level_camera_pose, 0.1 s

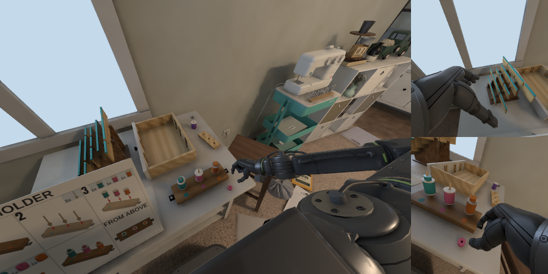R 127 519 282, -34 93 -16, -45 -1 89, 17, tips 12 18 105, 13 60 106, 5 36 62, -8 34 55, -18 33 50. L -500 231 163, 37 87 34, 68 0 -73, 81, tips 13 10 103, 18 -89 104, 3 -90 105, -11 -90 102, -24 -88 86. Base. Head -26 46. Camera 602, 0 72 70, 100 0 0
R532630321466593484455499589017t500500500i500500500m500500500r500500500l500500500 L375558291537587534568500427081t500500500i500500500m500500500r500500500l500500500 B500500500 E500500

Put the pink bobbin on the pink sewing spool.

R533632319466593484455499590018t500501500 E499500
